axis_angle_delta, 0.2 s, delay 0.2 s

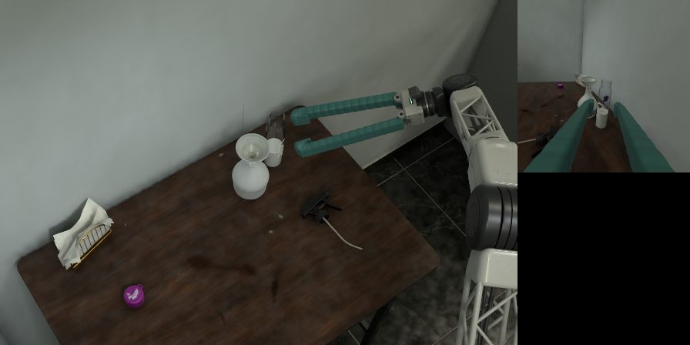R 972 448 129, -24 92 -31, 97 26 0, 68. Camera -123 440 1700, 52 5 -85, 17 -98 4

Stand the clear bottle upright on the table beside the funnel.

position: 1.3 -5.2 4.7; rotation: 0.31 0.43 0.84 0.2
